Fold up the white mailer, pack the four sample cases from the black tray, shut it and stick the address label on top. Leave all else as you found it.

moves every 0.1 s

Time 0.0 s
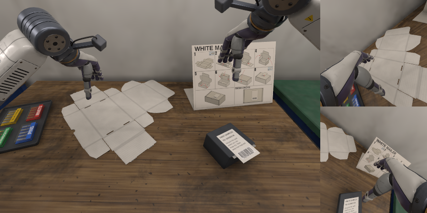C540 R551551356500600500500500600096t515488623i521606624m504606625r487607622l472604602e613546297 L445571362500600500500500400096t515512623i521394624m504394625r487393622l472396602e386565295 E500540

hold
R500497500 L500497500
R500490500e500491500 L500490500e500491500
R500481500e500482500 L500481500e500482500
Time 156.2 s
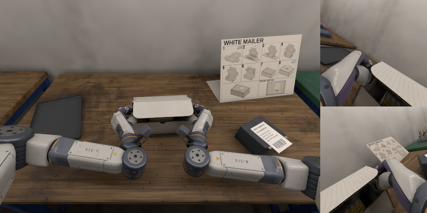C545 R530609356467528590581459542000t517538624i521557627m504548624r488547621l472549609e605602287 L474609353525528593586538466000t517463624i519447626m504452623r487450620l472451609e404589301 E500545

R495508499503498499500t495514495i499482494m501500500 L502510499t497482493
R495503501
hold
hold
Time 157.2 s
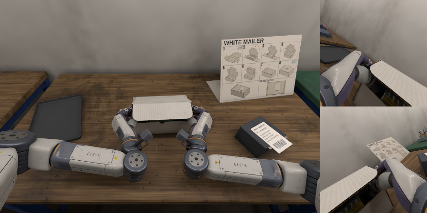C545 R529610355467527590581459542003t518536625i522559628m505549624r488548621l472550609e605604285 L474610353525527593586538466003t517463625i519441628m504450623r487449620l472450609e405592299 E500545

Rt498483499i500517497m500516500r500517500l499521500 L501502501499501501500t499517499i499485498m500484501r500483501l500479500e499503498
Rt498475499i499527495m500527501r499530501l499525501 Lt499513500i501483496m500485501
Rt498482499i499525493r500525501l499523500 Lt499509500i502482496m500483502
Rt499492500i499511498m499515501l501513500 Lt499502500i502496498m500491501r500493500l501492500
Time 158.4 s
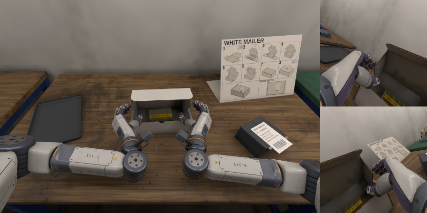C545 R529611355466528590580458543050t515514624i521580625m504579625r487580622l472582609e605604285 L474610353525528593585539465035t515478624i521429625m504428626r487428621l473426610e404595297 E500545

Le499508494
R501500497 L500500497e498509493
R505499484e506507486 L497498484500501501500e494513486
R511497473498499497500e515506478 L492497472498502503500e486517477
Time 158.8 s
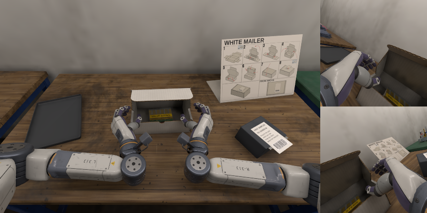C545 R530611351466529590580458544050t515514624i521580625m504579625r487580622l472582609e606605283 L474610348526529592584540464035t515478624i521429625m504428626r487428621l473426610e403599293 E500545

R524493478495495489500e533485477 L475494476493505511500e464504467
R536490494491491482500e547461480 L460491491489510520500e445480464
R535486506488489479500e547449484 L461491506490515525500
R526481511486488479500 L472493514493519525500
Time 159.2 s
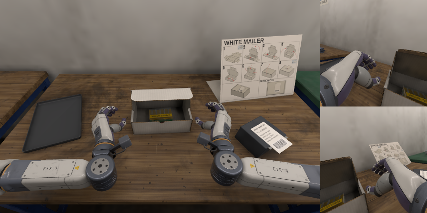C545 R543606349465548580562448559050t515514624i521580625m504579625r487580622l472582609e622594275 L461608346529548583564555446035t515478624i521429625m504428626r487428621l473426610e385593281 E500545

R515474513485488479500 L483494520496521525500
R507470514484488480500 L488495522497522524500
R502467514483489481500 L490495524498523524500
R500467515483489481500 L491495525498523523500
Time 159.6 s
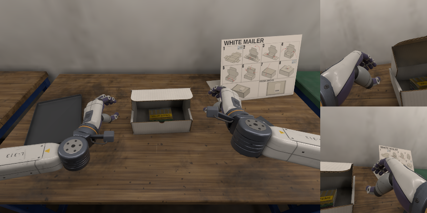C545 R546597353469571564539448576050t515514624i521580625m504579625r487580622l472582609e629576275 L456606353533561572529566431034t515478624i521429625m504428626r487428621l473426610e372576272 E500545

R499467515483488481500e500462516 L492495525498523523500
R499468515482488481500 L492495525498524524500
R495467515482488481500 L493496526498524524500
R487469513483488482500 L495497526498525522500e501472509
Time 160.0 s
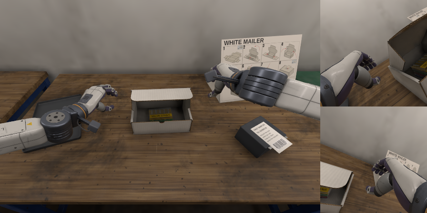C545 R545582359485592537509464593050t515514624i521580625m504579625r487580622l472582609e627561284 L453605364532575557476565428034t515478624i521429625m504428626r487428621l473426610e368565269 E500545

R468476508487490487500 L499499529499526520500e507469520
R452485502491492493500 L503501532500527517500
R442491499495495497500e457487542 L512506537501529511500
R441493498497497499500 L521512539501531505500
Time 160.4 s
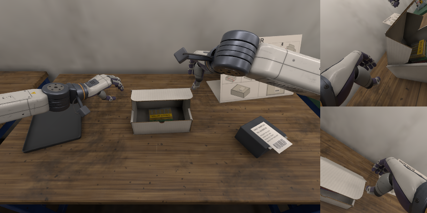C545 R526576359491596525497475597050t515514624i521580625m504579625r487580622l472582609e613554300 L456607377536582545438557446034t515478624i521429625m504428626r487428621l473426610e373555280 E500545

R444495497498497499500 L528519538500530500500
R447496497498497500500 L531520536499528496500
R453499497498497500500 L537519530499523495500
R458504497498498501500e465497517 L544518522500518496500
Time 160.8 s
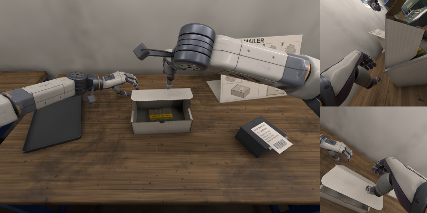C545 R505575358491597521493478597050t515514624i521580625m504579625r487580622l472582609e595551311 L470614390553580527425559471034t515478624i521429625m504428626r487428621l473426610e391567299 E500545

R471506498 L551516514500512498500
R486503499500499500500 L553514507500507499500
L549514499501503500500
L540516491501502500500
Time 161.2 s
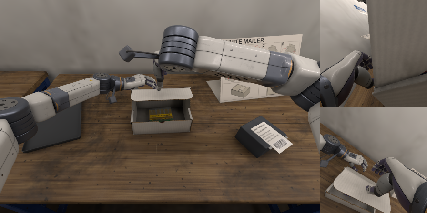C545 R499576358490597521492479597050t515514624i521580625m504579625r487580622l472582609e587550314 L491620392556580522423560479034t515478624i521429625m504428626r487428621l473426610e409573309 E500545

L524512491
L510506495
L502501499
hold
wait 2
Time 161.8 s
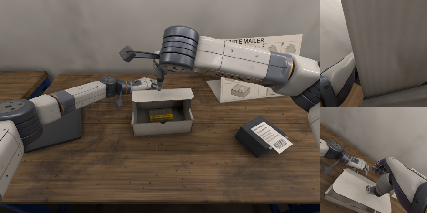C545 R499576358490597521492479597050t515514624i521580625m504579625r487580622l472582609e588551314 L495623390557580522423560480034t515478624i521429625m504428626r487428621l473426610e411575310 E500545

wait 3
R499508499500499500500 L498500497500498500500
R499516497500498500500 L496500494500497500500
R499524495 L497500495
R500526494
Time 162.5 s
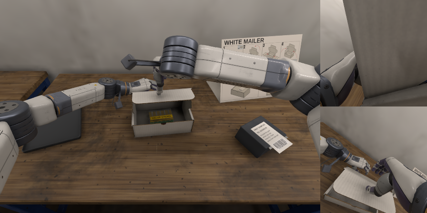C545 R499582357490597521490478597050t515514624i521580625m504579625r487580622l472582609e589554314 L494623388556580523423560478034t515478624i521429625m504428626r487428621l473426610e408575308 E500545

R500527496501499501500 L500500500t500500501
R500525499503500501500
R500523502506500501500e502511498
R500521505508500500500t500503500
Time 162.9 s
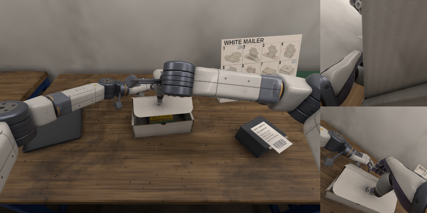C545 R499592356489596524490475596054t514511624i521580625m504579625r487580622l472582609e590560314 L494623388556580523423560478035t515478625i521429625m504428626r487428621l473426610e408575308 E500545

R500519509503500500500t501505500
R500519511496500500500t501507500 Lt500500499
R500518508t502508500 Lt501500499
R500517502502501500500t502510500
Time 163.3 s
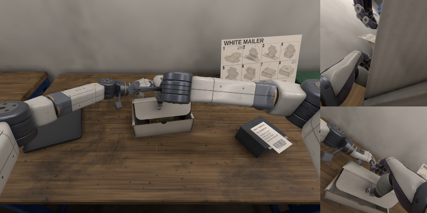C545 R498598358489597523489476596056t514509624i521580625m504579625r487580622l472582609e590563313 L494623388556579523423560478034t514477624i521429625m504428626r487428621l473426610e408575309 E500545

R501517495510501500500t502511500
R501516491517500501500t502512500 Lt502501500
R502516490520500502500e504520494
R501516489520500502500t502510499e502519495
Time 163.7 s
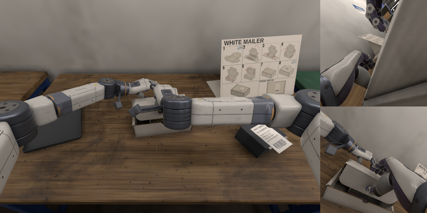C545 R499604355488591541490458590050t515515625i521580625m504579625r487580622l472582609e591570312 L494623388556580523423560478034t514478624i521429625m504428626r487428621l473426610e408575309 E500545

R501514489518500502500 Lt502501500
R501512490516500501500 Lt502500500
R500510492512500501500t501503500i500499500 L500501499
R500508494508501501500t501501500 Lt502500501
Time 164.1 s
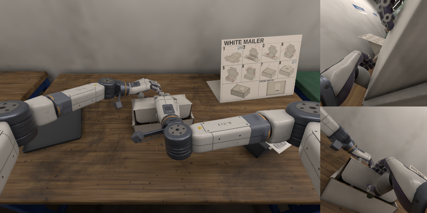C545 R499608351486579559491440579047t516519624i521581625m504581625r487581622l472582609e591577310 L494623388556580523423560478035t515478624i521429625m504428626r487428621l473426610e408575308 E500545

R500505497505501501500t500500501m500497500r501499500
Rt500499501
Ri500498501m500496500
R499500501t501499500i500498500r500499500
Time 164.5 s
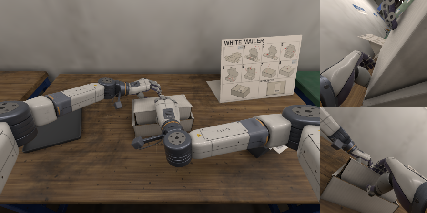C545 R499609350486577562492436577048t515517625i521580625m504580626r488580622l472582609e591579309 L494623388556580523423560478035t515478625i521429625m504428626r487428621l473426610e408575308 E500545

Rt501499500i500499500m500497499
Rt501499500
hold
R500500501499500500500t501500500 Lt501500499
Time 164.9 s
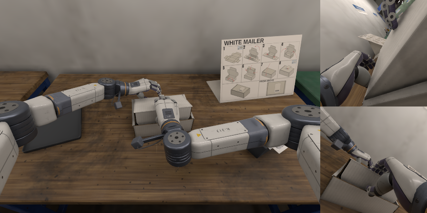C545 R499609350486577562492436577049t515515625i521579625m504579625r488580622l472582609e591579309 L494623388556580523423560478035t515478625i521429625m504428626r487428621l473426610e408575308 E500545

R500499502493500499500t501500500
R500498502487500499500e501488503
R499498502484500499500 Lt501500500
R499499501484500499500
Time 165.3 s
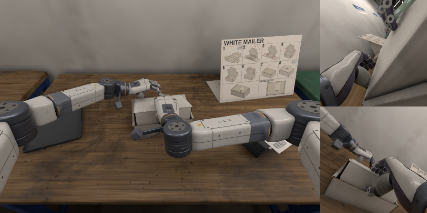C545 R499609351487585551491448585051t515513625i521579625m504579625r488580622l472582609e591575310 L494623388556580523423560478034t515478624i521429625m504428626r487428621l473426610e408575308 E500545

R500501499484500499500
R500503498485500499500
R500503497485500498500m500498501e499491503
R500504496485500499500t499500500
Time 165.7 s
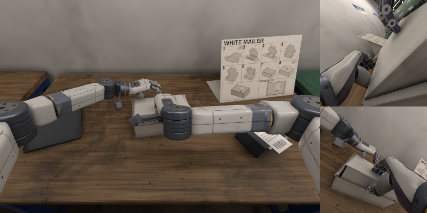C545 R499609350488593534490465593050t516515625i521579625m504580625r488580622l472582609e591572311 L494623388556580523423560478034t516478624i521429625m504428626r487428621l473426610e408575308 E500545

R500508495487499499500m500497500
R500513495490499499500m501496500 L500499501t500500501
R500513496494500500500m501495499 L500494504
R500511497 L500488506
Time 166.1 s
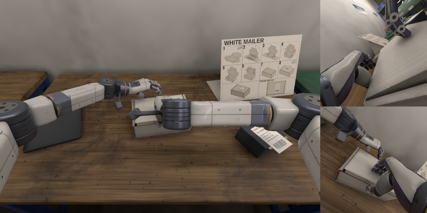C545 R499613347490598518489481598050t515515625i521579625m504580626r488580622l472582609e591572311 L494622389556580523423560478035t516478625i521429625m504428626r487428621l473426610e408575308 E500545

R501510498499500500500m500495499 L500485507t499500500
R501505499 L499485507
R500487499e501491502 L499492505
R500473500m500498500e499483504
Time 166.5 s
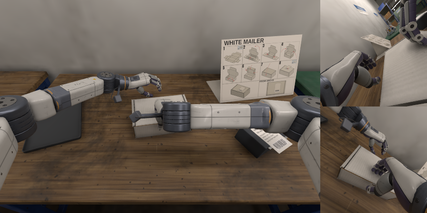C545 R499614346490598517489482598048t515515625i521579625m504576625r488580622l472582609e591572311 L494617391556580523423560478034t515478625i521429625m504428626r487428621l473426610e409572310 E500545

R500476500m500502500e499485503 L500500500
Rm500503501
R500499500
Rm500502500
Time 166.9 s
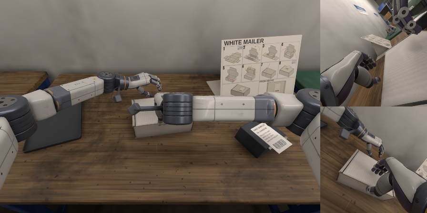C545 R499608346490598517489482598049t515515625i521579625m504578626r488580622l472582609e591568312 L494617391556580523423560478035t515478625i521429625m504428626r487428621l473426610e409572310 E500545

Rt500501500i500499500m500498500r500499500l500498500 Lt500497499i500501500m500502499r500501500
R517499498501496502500t500505500i500495500m500494500r500495500l500494500 L498488498500498500500t500494499i500504500m500506499r500504500l500503500
R544497494503490505500m500495500 L495469494500496500500m500505500
R565496491505486507500t500505500i500495500m500495500r500495500l500494500e584495443 L489459486499496504500i500505500m500504500r500504500l500504500
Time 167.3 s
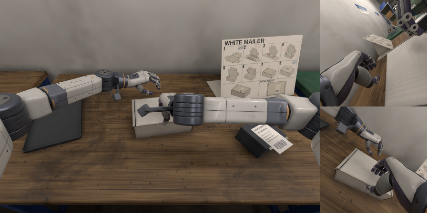C545 R507608345486597518484480597042t515518625i521575625m504574626r488576622l472577609e602569306 L493612390556579524424560476026t515473624i521432625m504433625r487431621l473428610e406568308 E500545

R572495488506484508500t500505500i500495500m500495500r500495500l500495500e586490426 L483463476497499509500i500501500m500499500r500503500l500504500
R570495487505484508500t500504500i500495500r500495500e575486416 L476477469495503514500t501493498i500504499m500501499
R569497487505485507500t500501500i500499500m500499500e560483411 L469489465494507517500t500499500i500501500m500501500
R568498485506487507500t501506498i500497499m500498499 L466496462493509519500t501493499i500504499m500503500
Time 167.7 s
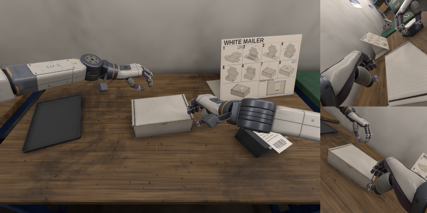C545 R535606341472594520466470589033t515522625i521570625m504570626r488570622l472572609e632563274 L483601379541589519414545475019t516469623i521435625m504434625r487434621l473432610e395548303 E500545

R567499480508490507500t500501500i500499500m500499500 L466498460492509520500t501490497i500506498m500504499
R561499476509494506500t500505499i500497500m500498500 L475498469493507516500t500503501i500499500m500499500
R552501474510497504500t500508498i500495499m500498499 L487499485m500499501
R544503475509499503500t500499500i500501500m500501500 Lt499509503i500496502m500498501
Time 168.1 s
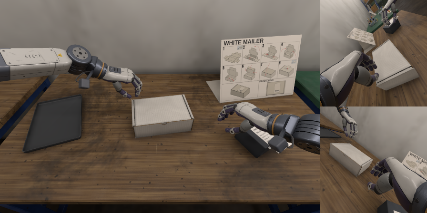C545 R559605332462588529460457581025t515527623i521567625m504568625r488570622l472572609e642556241 L472601367524597509405525480018t516468623i521436624m504435625r487434621l473432610e391536299 E500545

R531503482507500502500t500497501i500502500 L499502501499501501500
R518501489504500501500
R512501493503500501500
R511502494502501500500e499482494
